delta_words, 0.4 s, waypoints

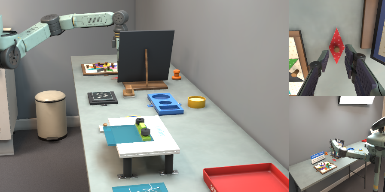R -115 519 2155, 0 100 0, 15 0 -99, 34. Base. Camera 589, 0 30 95, 100 -1 0

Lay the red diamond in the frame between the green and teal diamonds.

R down 34 away 1 tipaway 0 B500500500
